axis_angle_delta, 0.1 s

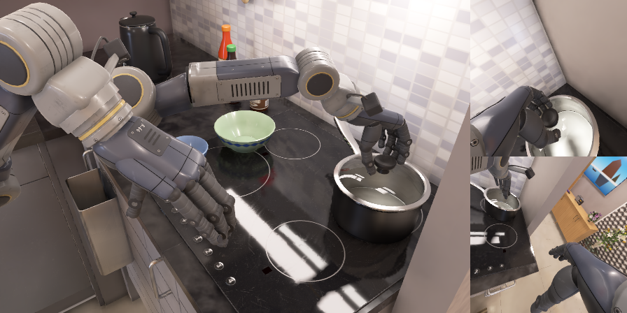R 521 16 249, 0 0 -100, 100 0 0, 96, tips 15 -12 123, 21 106 124, 4 106 125, -13 107 122, -28 104 102. L 815 329 139, 23 -10 -97, -82 -56 -13, 46, tips 16 -15 124, 22 -77 126, 4 -76 126, -12 -72 122, -28 -74 110. Camera 663 -298 576, -18 79 -58, 98 20 -2

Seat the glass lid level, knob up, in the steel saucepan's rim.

right position: 0.0 0.0 0.0; rotation: 0.72 -0.69 -0.08 0.1
left position: 0.0 0.0 0.0; gripper: 7.9; thumb: -0.1 1.7 0.0; index: -0.1 -1.8 0.0; middle: 0.0 -1.7 0.0; ring: 0.0 -2.2 0.0; little: 0.0 -2.2 -0.2
